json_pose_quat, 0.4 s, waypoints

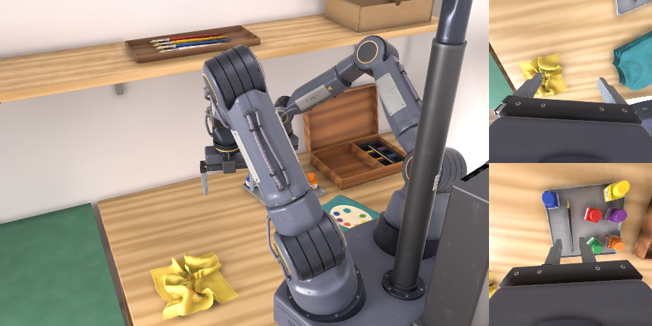R 582 -188 108, 14 -2 -99, -12 -99 0, 34. L 446 104 232, 6 -4 -100, -53 -85 0, 110. Base. Camera -443 749 962, 68 -53 -51, -63 -78 -2
{"right": {"position": [0.582, -0.188, 0.108], "rotation": [0.006, 0.996, -0.058, 0.072], "gripper": 0.034}, "left": {"position": [0.446, 0.104, 0.232], "rotation": [0.011, 0.961, -0.275, 0.036], "gripper": 0.110}, "base": [0.000, 0.000, 0.000]}

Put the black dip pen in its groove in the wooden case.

{"right": {"position": [0.596, -0.190, 0.044], "rotation": [0.004, 0.995, -0.058, 0.078], "gripper": 0.018}, "left": {"position": [0.447, 0.104, 0.232], "rotation": [0.010, 0.961, -0.275, 0.035]}}
